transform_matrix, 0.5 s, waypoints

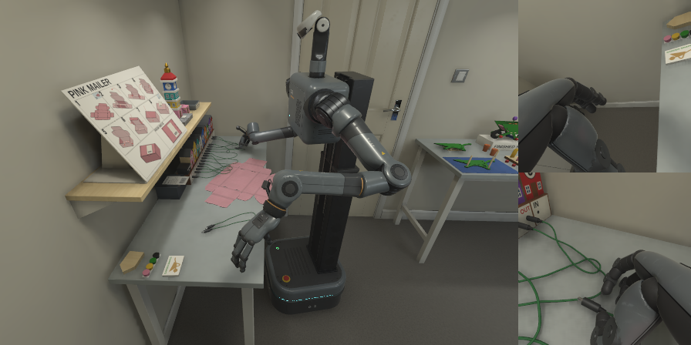R 339 -536 17, 46 -6 -88, -24 -97 -6, 12, tips 17 26 108, 26 66 109, 6 44 75, -13 40 66. L 386 524 174, 0 0 -100, -88 -47 0, 96, tips 17 13 122, 29 -106 123, 6 -107 125, -18 -107 121. Base. Camera 446 1035 743, -13 -85 -51, -99 15 0
right matrix: 0.853 -0.241 0.464 0.339 -0.241 -0.969 -0.060 -0.536 0.464 -0.061 -0.884 0.017; gripper: 0.012; thumb: 0.017 0.026 0.108; index: 0.026 0.066 0.109; middle: 0.006 0.044 0.075; ring: -0.013 0.040 0.066
left matrix: 0.466 -0.885 -0.003 0.386 -0.885 -0.466 0.002 0.524 -0.003 0.001 -1.000 0.174; gripper: 0.096; thumb: 0.017 0.013 0.122; index: 0.029 -0.106 0.123; middle: 0.006 -0.107 0.125; ring: -0.018 -0.107 0.121
base: 0.000 0.000 0.000

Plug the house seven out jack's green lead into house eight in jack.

right matrix: 0.852 -0.242 0.464 0.346 -0.241 -0.969 -0.061 -0.540 0.464 -0.060 -0.884 -0.005; thumb: 0.017 0.027 0.108
